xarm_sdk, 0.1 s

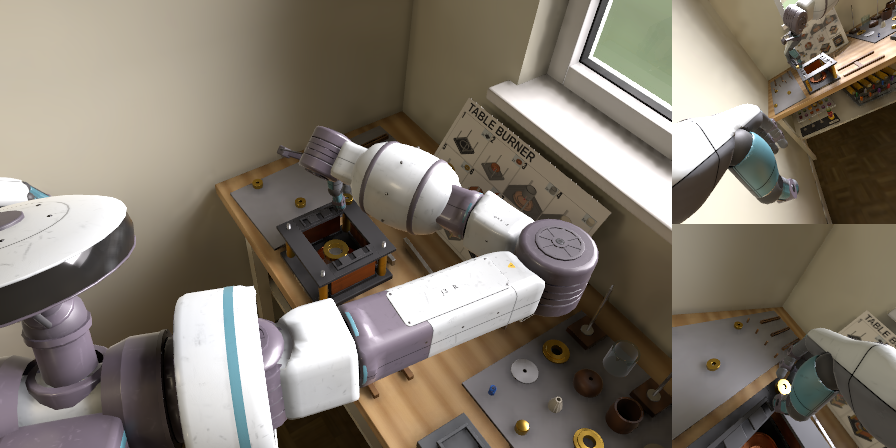R 611 -453 133, -1 0 -100, 75 -66 -1, 27, tips 21 34 153, 34 81 154, 8 81 154. L 501 178 255, 1 -1 -100, -50 86 -1, 58, tips 21 -19 153, 30 -97 154, 6 -97 155. Base. Camera -312 -256 1100, 65 -12 -75, -19 -98 0
right.set_servo_cartesian([610.8, -453.4, 132.9, -179.6, 0.4, 48.9])
right.set_gripper_position(192)
right.move_thumb(20.7, 34.0, 152.9)
right.move_index(33.8, 81.3, 154.1)
right.move_middle(8.3, 81.2, 154.1)
left.set_servo_cartesian([501.0, 178.1, 254.8, -179.5, 0.3, -149.8])
left.set_gripper_position(413)
left.move_thumb(21.5, -19.0, 153.3)
left.move_index(29.8, -97.4, 154.4)
left.move_middle(6.0, -97.2, 154.6)
base.move(0.0, 0.0, 0.0)

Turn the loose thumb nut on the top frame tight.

right.set_servo_cartesian([609.3, -454.8, 136.3, -180.0, -0.2, 74.6])
right.set_gripper_position(197)
right.move_thumb(20.9, 33.1, 153.3)
right.move_index(33.8, 81.2, 154.1)
right.move_middle(8.3, 80.6, 154.0)
left.set_servo_cartesian([500.4, 177.7, 255.2, -179.5, 0.3, -149.8])
left.set_gripper_position(412)
left.move_thumb(21.6, -19.0, 153.3)
left.move_index(30.3, -97.7, 154.8)
left.move_middle(6.0, -96.9, 154.1)
base.move(-0.1, 0.0, 0.0)
